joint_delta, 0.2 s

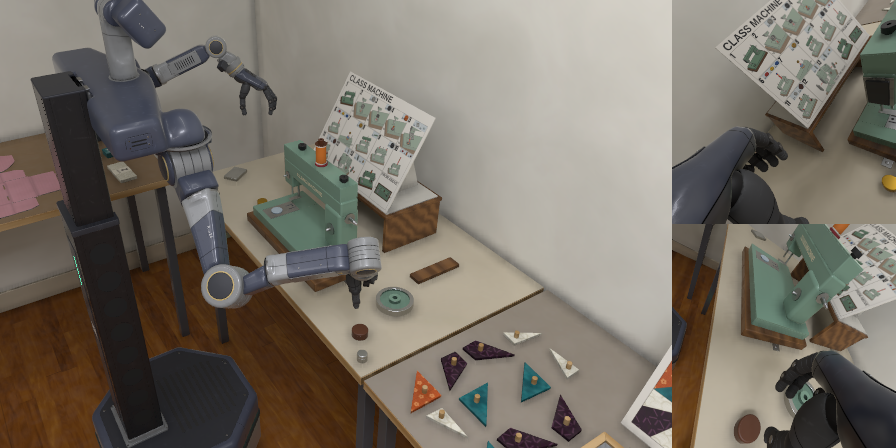R joints 91 53 -56 73 82 -102 -86, 357 -496 908, 4 0 -100, 52 85 2, 41, tips 15 19 124, 24 74 126, 6 75 125, -10 40 66, -21 39 60. L joints 71 76 -68 93 90 -75 -11, 504 299 1052, -3 -11 -99, -86 50 -3, 69, tips 15 -5 124, 21 -89 126, 4 -89 126, -13 -89 122, -27 -89 109. Torso joints 596. Base. Camera -303 -1429 1879, 45 70 -56, 84 -54 1

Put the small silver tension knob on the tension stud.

R496527485389502510401499t500500500i500500500m500500500r500501499l500500500 L500501500500500500500499t500500500i500500500m500500500r500499500l500501500 B500500500
